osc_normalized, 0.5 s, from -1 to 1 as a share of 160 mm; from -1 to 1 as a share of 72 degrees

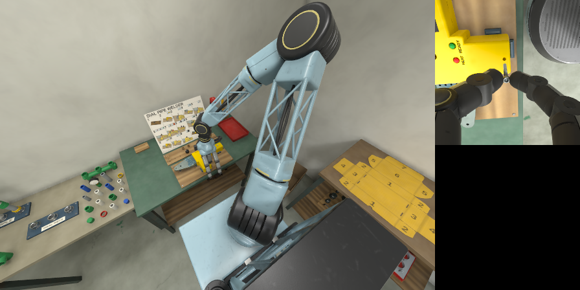R 472 -33 126, -4 3 -100, -100 7 4, 6, tips 0 -17 175, 30 116 163, 0 12 178, -30 116 164. Base. Camera 6 164 875, 55 -32 -77, -51 -86 0

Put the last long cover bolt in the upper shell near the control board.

[-0.005, 0.003, -0.044, 0.000, 0.000, 0.000, 0.96, 0.000, 0.000, 0.000, 0.000, 0.000, 0.000, 0.000, 0.000, 0.000, 0.000, 0.000, 0.000, 0.000, 0.000, 0.000]
